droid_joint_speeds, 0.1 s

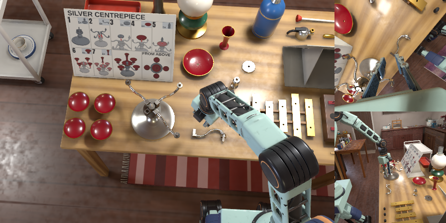R joints -43 20 -14 116 5 39 70, 416 229 159, 10 3 -99, -68 -73 -9, 34. Torso joints 340. Base. Camera -19 340 1381, 35 1 -94, 5 -100 1

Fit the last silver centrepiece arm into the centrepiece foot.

[0.45, 0.08, 0.06, 0.09, 0.59, 0.00, -0.21, 0.75, 0.000, 0.000, 0.000, 0.00]
